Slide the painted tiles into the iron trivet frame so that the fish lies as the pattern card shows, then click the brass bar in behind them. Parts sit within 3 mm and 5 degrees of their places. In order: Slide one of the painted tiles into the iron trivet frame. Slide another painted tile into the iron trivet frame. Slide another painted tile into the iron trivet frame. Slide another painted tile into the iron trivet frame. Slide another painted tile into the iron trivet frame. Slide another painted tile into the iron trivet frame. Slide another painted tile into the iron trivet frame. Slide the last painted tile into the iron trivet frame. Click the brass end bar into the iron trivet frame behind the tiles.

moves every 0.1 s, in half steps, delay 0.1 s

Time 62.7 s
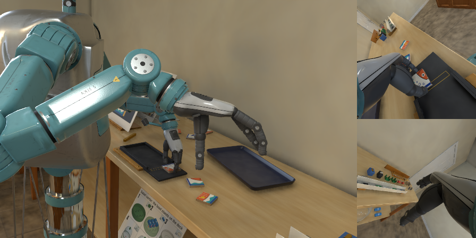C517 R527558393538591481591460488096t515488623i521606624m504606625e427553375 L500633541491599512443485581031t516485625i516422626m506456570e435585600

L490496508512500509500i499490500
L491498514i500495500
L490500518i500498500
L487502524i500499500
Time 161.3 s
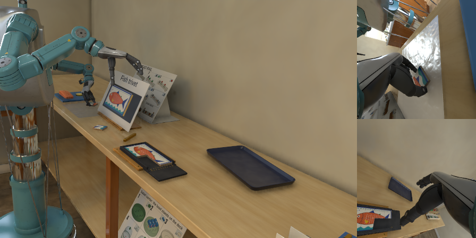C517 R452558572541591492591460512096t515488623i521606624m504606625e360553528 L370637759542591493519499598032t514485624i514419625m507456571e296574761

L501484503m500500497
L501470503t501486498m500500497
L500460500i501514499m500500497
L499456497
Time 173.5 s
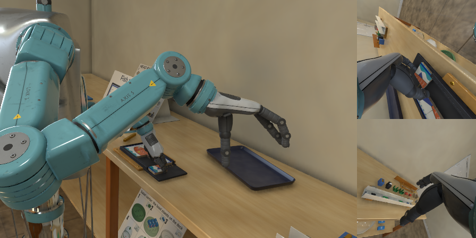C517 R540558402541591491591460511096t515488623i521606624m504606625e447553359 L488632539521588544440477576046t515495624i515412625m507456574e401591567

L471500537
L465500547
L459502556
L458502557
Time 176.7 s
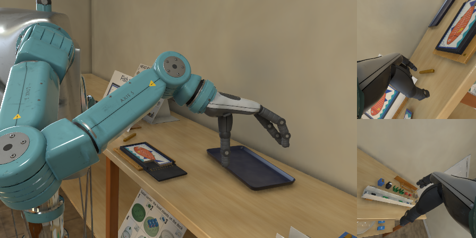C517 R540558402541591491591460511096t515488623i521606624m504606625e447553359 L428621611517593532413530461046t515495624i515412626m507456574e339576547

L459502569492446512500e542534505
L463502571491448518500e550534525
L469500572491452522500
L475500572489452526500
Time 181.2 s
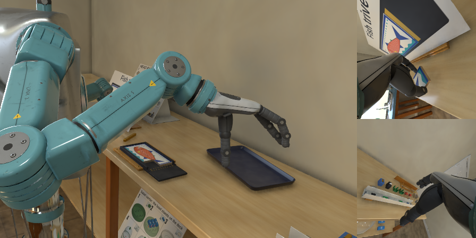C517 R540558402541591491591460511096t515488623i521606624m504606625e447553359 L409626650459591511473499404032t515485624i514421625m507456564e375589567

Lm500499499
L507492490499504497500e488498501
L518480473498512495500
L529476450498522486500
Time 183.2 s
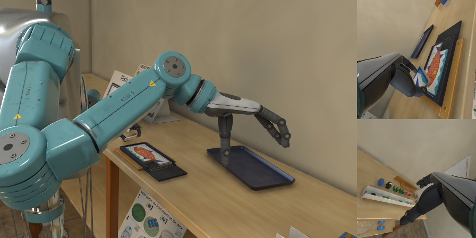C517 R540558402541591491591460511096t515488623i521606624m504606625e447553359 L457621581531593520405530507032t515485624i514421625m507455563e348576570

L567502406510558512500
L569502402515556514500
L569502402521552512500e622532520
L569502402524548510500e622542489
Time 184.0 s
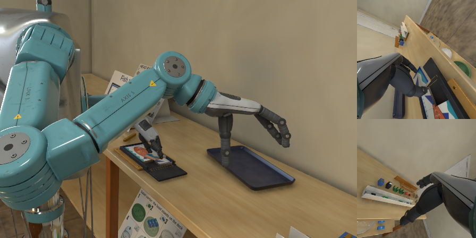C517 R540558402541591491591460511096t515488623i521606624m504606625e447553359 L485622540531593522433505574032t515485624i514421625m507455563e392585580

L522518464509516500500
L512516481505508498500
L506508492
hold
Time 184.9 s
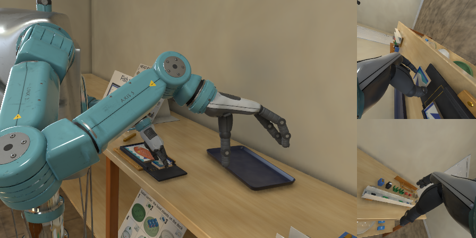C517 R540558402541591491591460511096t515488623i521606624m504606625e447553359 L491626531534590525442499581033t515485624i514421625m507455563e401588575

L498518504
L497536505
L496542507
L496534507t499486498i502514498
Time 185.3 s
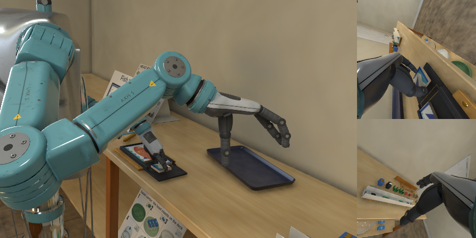C517 R540558402541591491591460511096t515488623i521606624m504606625e447553359 L491631532534591525442499581033t515485624i514421625m507455563e400588575

L492522512
L488508514
L492502512
hold
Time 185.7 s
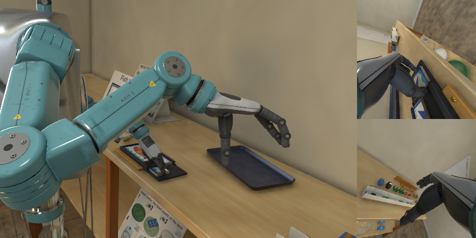C517 R540558402541591491591460511096t515488623i521606624m504606625e447553359 L489635534534590525442499581032t513485624i515421625m507455563e398588575

L500500500t502486498
hold
Lt501490499i501511499
Lt500496500i500504500
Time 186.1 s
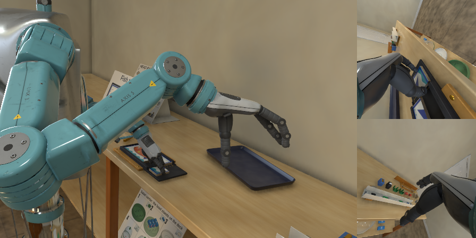C517 R540558402541591491591460511096t515488623i521606624m504606625e447553359 L489635534534590525442499581032t514485624i515421625m507455563e397587576

Lt499500500i500499500
Lt499501500i500499500
Lt499502500i500498500
Lt500502500i500498500
Lt500506500i500494500m500500502
Lt501507500i500493500m500501506
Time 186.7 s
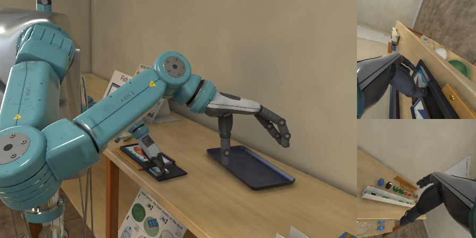C517 R540558402541591491591460511096t515488623i521606624m504606625e447553359 L489635534534590525442499581037t513488624i515418625m507455563e397587576

Li500495500m500502507
Lt501502500m500501507
Lt501501500m500500506
L502500501t501500500
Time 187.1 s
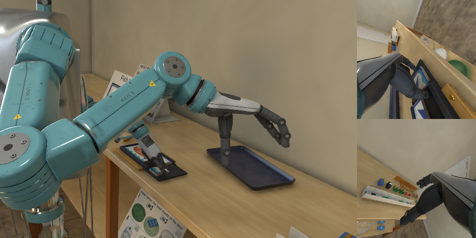C517 R540558402541591491591460511096t515488623i521606624m504606625e447553359 L489635534534590525442499581045t514495624i515412625m507457570e397587576

L502498501503500504500
L506496501512498508500
L511494501518496513500
L511492505521494515500
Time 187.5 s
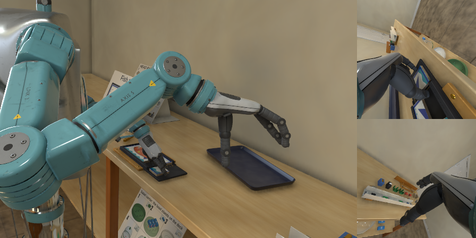C517 R540558402541591491591460511096t515488623i521606624m504606625e447553359 L490634534532590529442495581046t515495624i515412625m507456574e399588575

L507492508520494514500
L499494511515496510500
L491498513509498504500
L488500514
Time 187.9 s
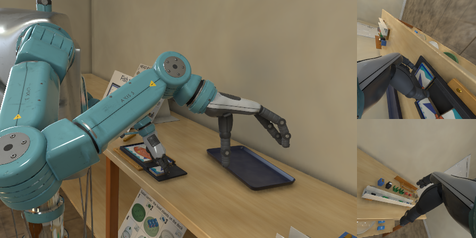C517 R540558402541591491591460511096t515488623i521606624m504606625e447553359 L491633536522588542440479577046t515495624i515412625m507456574e406588572

L485500517502500501500
L480500522i501501500
L477502524
L472502533
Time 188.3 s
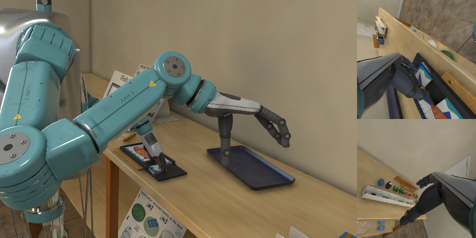C517 R540558402541591491591460511096t515488623i521606624m504606625e447553359 L488632540521588543440477577046t515495624i515411625m507456574e403587575

L472500538
L477500533
L484500523
L489502513
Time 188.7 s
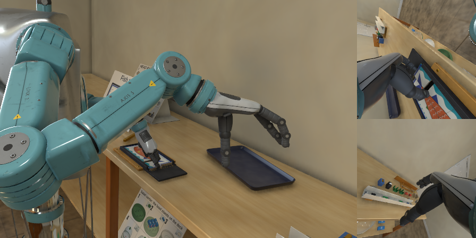C517 R540558402541591491591460511096t515488623i521606624m504606625e447553359 L482632546521588543440477577045t515495624i515412625m507456574e397585581

L492502507
L493502505
L495502506
hold
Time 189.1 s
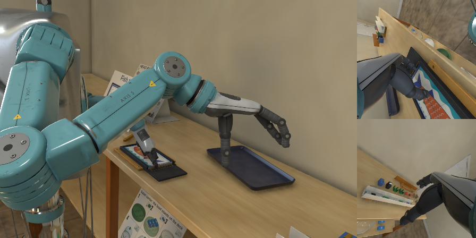C517 R540558402541591491591460511096t515488623i521606624m504606625e447553359 L480632549522588543440477577046t515495624i515411625m507456574e395584582

hold
Li500504501
hold
L499500502i501505501
L501490498
L502478496
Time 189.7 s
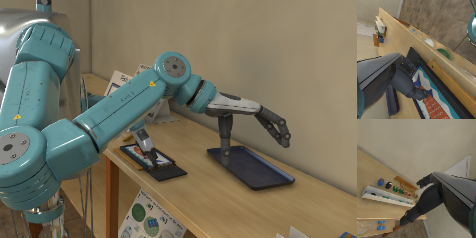C517 R540558402541591491591460511096t515488623i521606624m504606625e447553359 L480632549521588543440477577047t515495624i515410626m507456574e394583583

L504466497i501506500
L503462499i500501500
L501474498i499498499
hold
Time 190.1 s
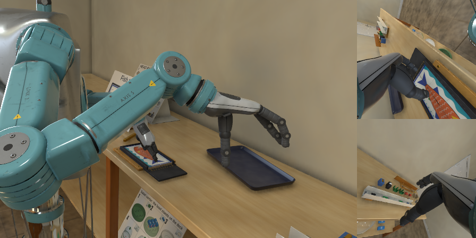C517 R540558402541591491591460511096t515488623i521606624m504606625e447553359 L480626549521588543440477577044t515495624i516415626m507456574e396583584

hold
Li500499500
hold
Lt500502500i500497500
Lt500507501i500491501
Lt500513500i500486500
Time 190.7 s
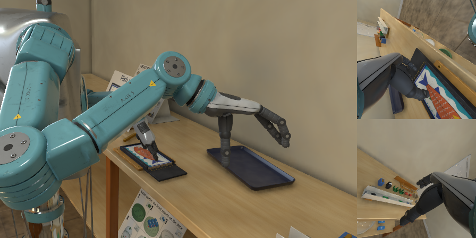C517 R540558402541591491591460511096t515488623i521606624m504606625e447553359 L480625549521588543440477577047t515496624i515411625m507456574e396583584

Lt500515498i500486498
hold
hold
hold
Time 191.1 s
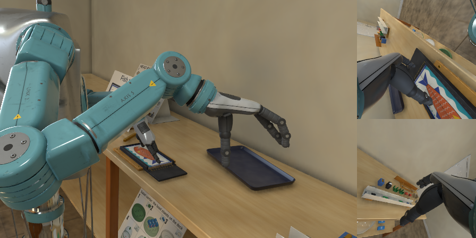C517 R540558402541591491591460511096t515488623i521606624m504606625e447553359 L480625549521588543440477577070t515511623i515395624m507456574e396583584

hold
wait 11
L500472500494498499500t500494502i500501501
L501440503487496498500t500487502i500507502e499492511
L498414508477494493500t500485500i500511501e490482524
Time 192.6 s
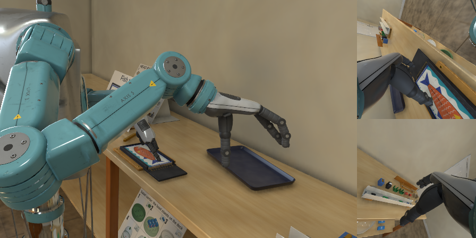C517 R540558402541591491591460511096t515488623i521606624m504606625e447553359 L480621549521589541439479577068t515509624i515396624m507456574e396582584

L496400513468494488500t500487497i500514499e477470538
L488392528462494483500t500490491i500512494e457456550
L481396547461492480500t501488484i500512487e435444555
L470424574471488481500t501491486i501512485e411432554
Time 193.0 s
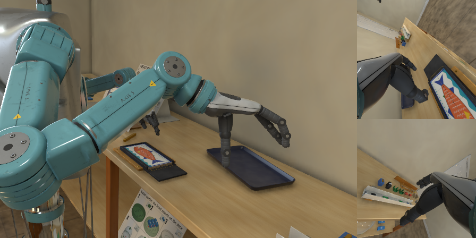C517 R540558402541591491591460511096t515488623i521606624m504606625e447553359 L479600552529594520435504576042t515491619i515413621m507456574e391576592

L464458596483484485500t501490490i502510488e398422548
L461498606493482492500t501489496i502510495e404426531
L462526608501480498500t501490499i501509499e418442513
L464544605506478501500t500497500i500505500
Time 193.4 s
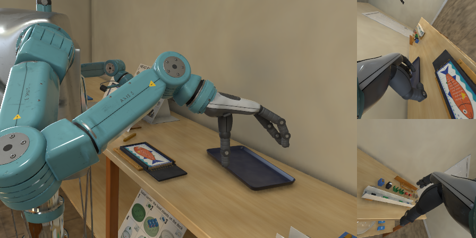C517 R540558402541591491591460511096t515488623i521606624m504606625e447553359 L471594572535593513428518567021t517478607i517427608m507456574e372561601

L464552603507478504500i501504500
L463556602505478507500
L464556603502478510500t500499500i500502500
L465556601496478518500t501497500
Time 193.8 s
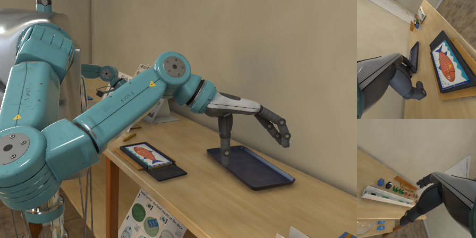C517 R540558402541591491591460511096t515488623i521606624m504606625e447553359 L464603591531593521419514556017t517476607i518432608m507456574e360554600

L467556602487480527500t500498499i500503499e517486515
L471556599479482530500t500498500i500501500
L473558594475484528500t500499499i500502499
L476554580479488521500t500499500i500499500
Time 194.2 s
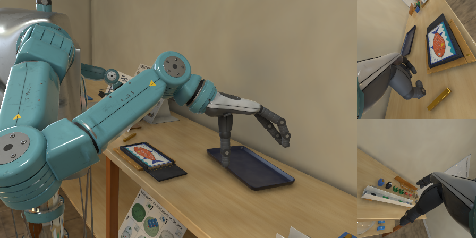C517 R540558402541591491591460511096t515488623i521606624m504606625e447553359 L456615612512598515410505543014t517474606i517435607m507456574e362552603

L480550559482490513500
L487544536488492510500
L494534517495496506500
L499520506499498502500
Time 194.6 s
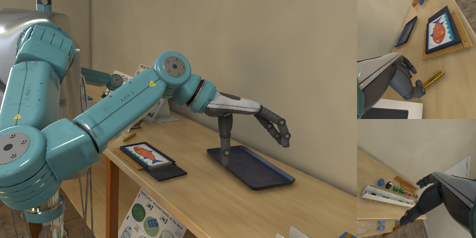C517 R540558402541591491591460511096t515488623i521606624m504606625e447553359 L451626625500600501407500536013t517473606i517434607m507456574e371558603

L499508502
L500502500
hold
hold
L496516494
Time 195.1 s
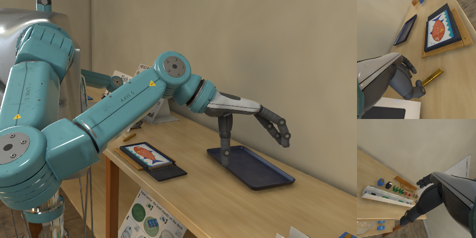C517 R540558402541591491591460511096t515488623i521606624m504606625e447553359 L451629626499600500406499535013t517473606i517434607m507456574e372559602

L493532487500502500500
L491542487
L494542490500502500500
L496536494
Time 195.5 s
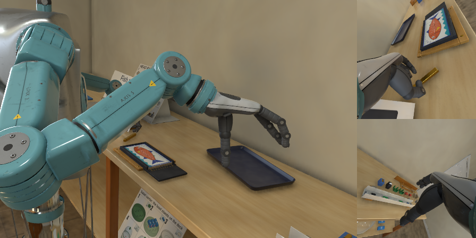C517 R540558402541591491591460511096t515488623i521606624m504606625e447553359 L450634623499600500407499536013t517473606i517434607m507456574e372562600

L499526497
L500514500
L500506500
hold
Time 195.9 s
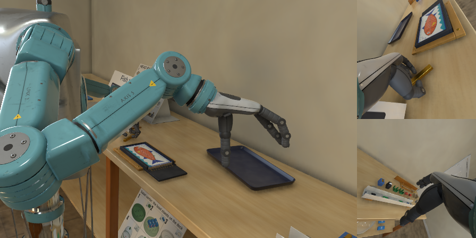C517 R540558402541591491591460511096t515488623i521606624m504606625e447553359 L450640623499600500407499537013t517473606i517434607m507456574e374565599

hold
Lt500497500i500502500
Lt501495500i501505500
hold
Li500505500
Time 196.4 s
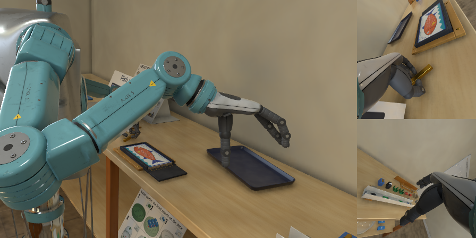C517 R540558402541591491591460511096t515488623i521606624m504606625e447553359 L450640623499600500407499537008t517470606i518437607m507456574e374565599

Lt500498500i500504500
Li500504500
Lt500498500i500499500
Lt500497500
Lt500501500i500501500
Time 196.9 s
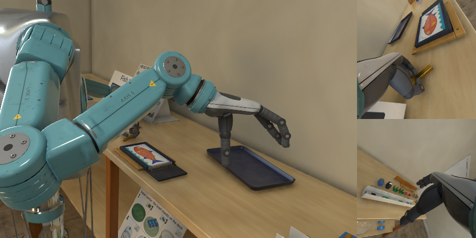C517 R540558402541591491591460511096t515488623i521606624m504606625e447553359 L450640623499600500407499537003t518467607i518440608m507456574e374565599

Lt500498498i501505498m500500499
Lt500496497i501508497m500500497
Lt501493496i502508496
L500498500t501494497i501507497m500500497
L500496500t501493497i501507497m500500497
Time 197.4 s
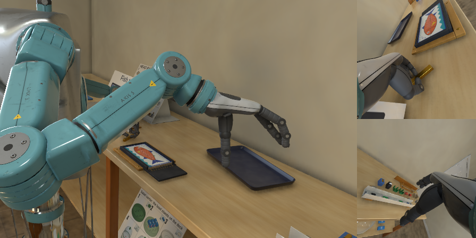C517 R540558402541591491591460511096t515488623i521606624m504606625e447553359 L450640623499600500407499537002t518466606i519442607m507456571e374565599

L500492500m500500497
L500484500t500492496i501508496m500500497
L500478500m500500497
L500470500
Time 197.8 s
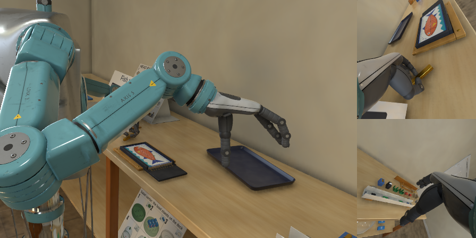C517 R540558402541591491591460511096t515488623i521606624m504606625e447553359 L450639623499600500407499537002t518466606i518442608m507456568e373564599

L500464500i502508496m500500497
L500460500
L498464499
L500478500m500499498
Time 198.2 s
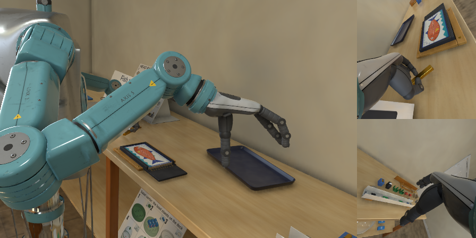C517 R540558402541591491591460511096t515488623i521606624m504606625e447553359 L450632623499600501407499537002t518466606i519442608m507456564e370560601

hold
hold
L508480484501502498500
L518464464505506494500
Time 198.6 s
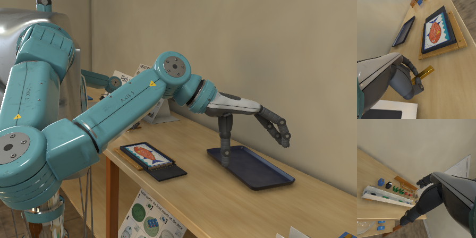C517 R540558402541591491591460511096t515488623i521606624m504606625e447553359 L450629623499600500407499537002t517466606i519442608m507455563e369559602

L529466436516512486500
L542478411524516478500
L549486393526520470500
L552492387524522465500
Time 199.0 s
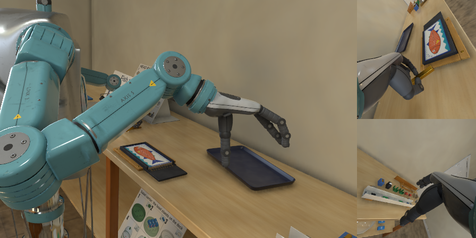C517 R540558402541591491591460511096t515488623i521606624m504606625e447553359 L456623611509599511410503544002t517466606i519442608m507455563e365556602

L553496388513524473500
L554498391504526484500
L558498393499526493500t502492497i501508495
L558498393496526498500
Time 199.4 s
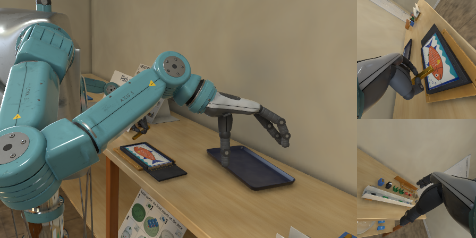C517 R540558402541591491591460511096t515488623i521606624m504606625e447553359 L468622588530594518421514559002t517466606i519442608m507455563e367565596

L558498393491526509500
L560500393488524521500
L562504399487522531500
L560506402489520539500
